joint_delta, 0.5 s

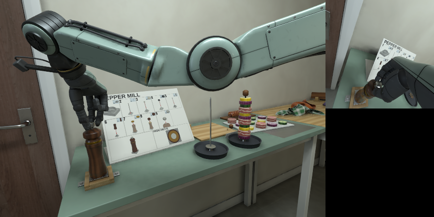R joints -20 68 44 -40 -110 80, 809 138 202, 0 0 -100, 27 -96 0, 18, tips 20 38 149, 31 75 150, 8 74 150, -14 50 74. Torso joints 589. Base. Camera 404 488 325, 40 -90 -19, -92 -39 -6

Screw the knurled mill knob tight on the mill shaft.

R500501500500499499506t500496500i501503500m500504500r500499502
